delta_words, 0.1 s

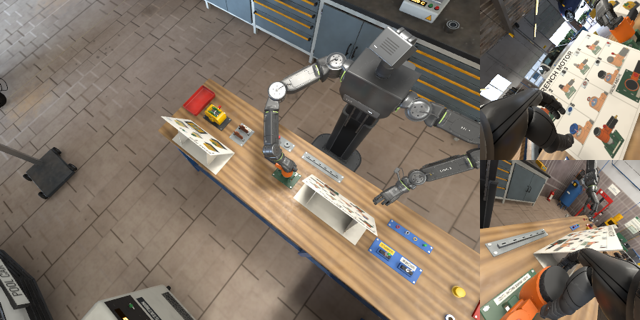R 113 1378 472, 0 100 0, 89 0 -46, 65, tips 12 1 105, 20 78 105, 5 78 105, -8 34 56, -18 33 50. L 546 1331 261, -22 94 -26, 85 31 42, 34, tips 12 -16 104, 20 -62 106, 6 -62 105, -9 -34 55, -18 -33 50. Base. Camera 1548, -11 93 35, 99 12 0

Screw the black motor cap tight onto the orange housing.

R right 1 up 1 near 1 ccw 24 close 8t500503500i500495500m500495500l500500500 L near 1 open 1t500500500r500500500l500500500 B500500500
